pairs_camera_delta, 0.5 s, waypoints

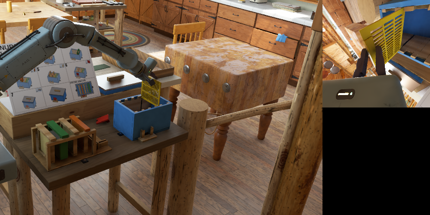R -43 -119 1645, 52 43 74, -56 82 -8, 19. Base. Camera 852, 10 -90 -43

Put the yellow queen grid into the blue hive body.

position x=-7 y=+78 z=+36 grip=-6 | base forward=+0 left=+0 turn_left=+0.0
